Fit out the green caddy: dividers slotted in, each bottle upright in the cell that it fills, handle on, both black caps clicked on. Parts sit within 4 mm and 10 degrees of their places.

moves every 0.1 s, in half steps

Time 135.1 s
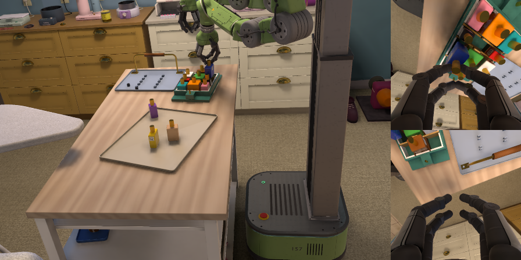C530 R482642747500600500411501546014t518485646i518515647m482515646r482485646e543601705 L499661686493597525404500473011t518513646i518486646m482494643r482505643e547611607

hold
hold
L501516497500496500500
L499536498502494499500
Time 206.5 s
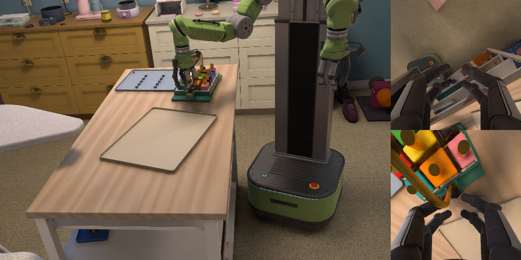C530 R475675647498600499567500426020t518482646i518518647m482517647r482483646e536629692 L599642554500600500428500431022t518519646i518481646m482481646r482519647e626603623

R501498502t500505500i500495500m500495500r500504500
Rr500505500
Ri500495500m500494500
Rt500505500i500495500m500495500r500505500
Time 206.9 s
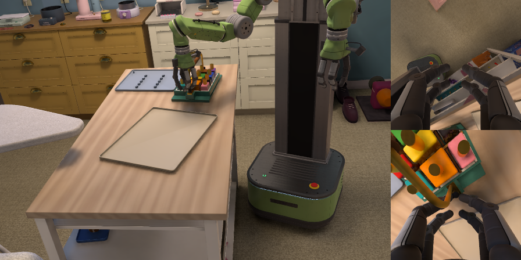C530 R475675647498600499567500426010t518487646i518513647m482512647r482487646e536629692 L599642554500600500428500431022t518519646i518481646m482481646r482519647e626603623

Ri500495500m500495500r500505500
Rt500504500i500495500m500494500r500505500
Rt500505500i500494500m500494500r500505500
Ri500495500r500505500
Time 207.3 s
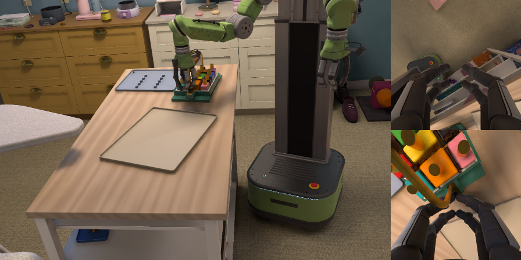C530 R475675647498600499567500426000t518493647i518507647m482507647r482492647e536629692 L599642554500600500428500431022t518519646i518481646m482481646r482519647e626603623

R501502502t500501500i500498499m500498499r500501499
R501508502t500507497i500488495m500487495r500512495
R501514502t500510495i500484492m500484492r500515492
R501518502t500511495i500483492m500483492r500517492
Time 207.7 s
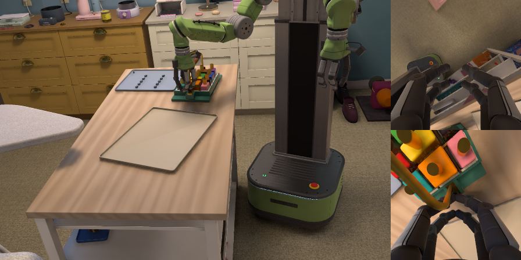C530 R475676646498600498567500426000t518494646i518506646m482505647r482494646e536629692 L599642554500600500428500431022t518519646i518481646m482481646r482519647e626603623

R502526503t500505498i500491497m500491496r500509497
R502536503i500491497
R500540504r500509496
R500540504
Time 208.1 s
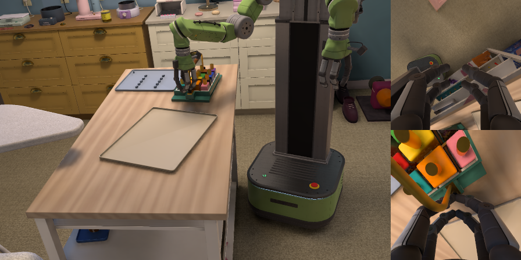C530 R475676646498600498567500426000t518494646i518506645m482505647r482493647e536629692 L600642554499600500428499431022t518519646i518481646m482481646r482519647e626603623

hold
hold
R500516504t500503499i500492498m500492496r500508497
R502496503t500497500i500501500m500501498r500500498
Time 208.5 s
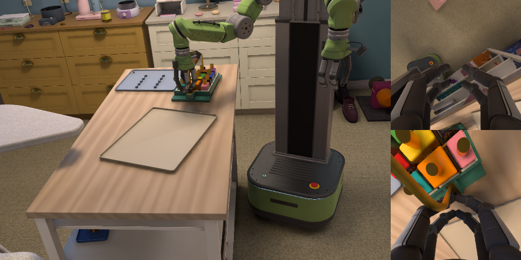C530 R475676646499600499567500426000t518494646i518506645m482505647r482493647e535629691 L600642554499600500428499431022t518519646i518481646m482481646r482519647e626603623

R500494504t500490501i500509501m500510500r500491500
Rt500488501i500512501m500513500r500488500
R505500504i500511501
R506504503
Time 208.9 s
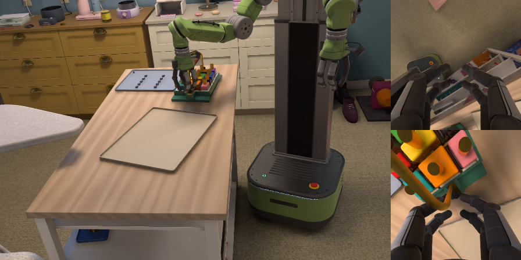C530 R474676647499600499567500426017t518483647i518516647m482516647r482484646e536629692 L598642554500600500428500431022t518519646i518481646m482481646r482519647e626603623

R503512501
R500518500
R498514501
hold
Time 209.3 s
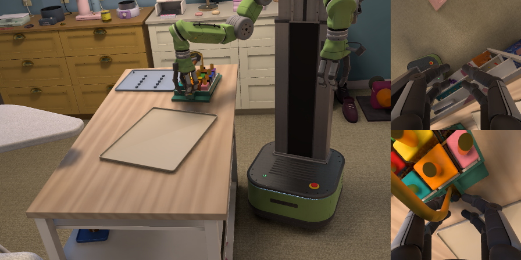C530 R474679647498600499567500426021t518481647i518519647m482519647r482481647e537630692 L599642554500600500428500431022t518519646i518481646m482481646r482519647e626603623

hold
hold
hold
hold
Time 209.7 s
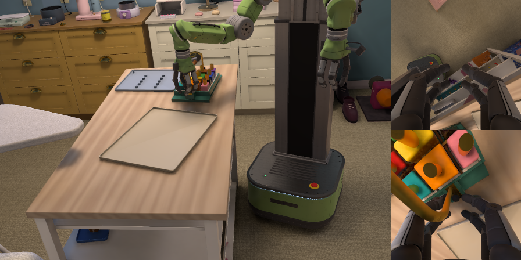C530 R475679647498600499567500426021t518481647i518519647m482519647r482481647e537630692 L599642554500600500428500431022t518519646i518481646m482481646r482519647e626603623

Rt500506500i500495500m500495500r500505500
hold
Rt500506500i500495500m500495500r500505500
Rt500505500i500494500m500494500r500505500
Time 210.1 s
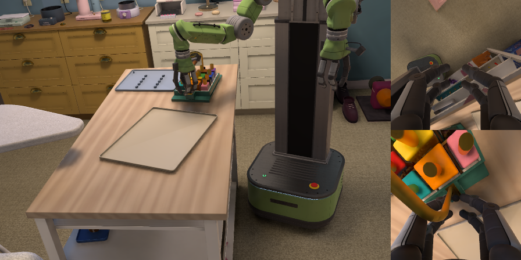C530 R474679647498600499567500426012t518486647i518515647m482514647r482486647e537630692 L599642554500600500428500431022t518519646i518481646m482481646r482519647e626603623

Rt500505498i500493498m500494498r500506498
Rt500513493i500482491m500483492r500516492
R503498501t500518490i500475486m500478488r500522488
R503494501t500515492i500479489m500486492r500514492
